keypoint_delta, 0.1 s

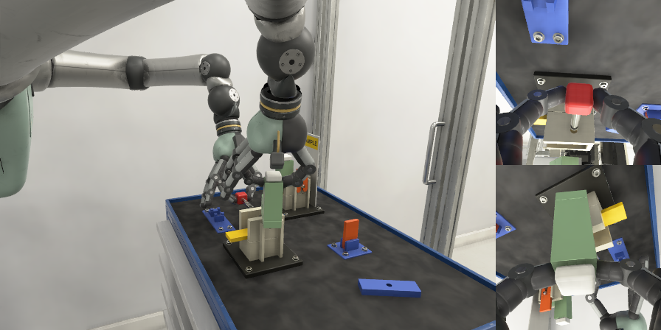R 41 198 566, -4 93 37, -100 -3 -2, 24, tips 0 -23 129, 23 79 145, 0 19 131, -23 78 145. L -17 288 749, 18 89 -41, 93 -1 38, 17, tips 0 19 144, 23 -82 144, 0 -16 146, -23 -82 144. Base. Camera 370, 0 27 96, 100 0 0

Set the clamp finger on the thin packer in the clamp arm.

R489494507500500496530501506t500513493i500500500m500479487r500500500 L500500500485499495513499506t500478490i500500500m500532483r500500500
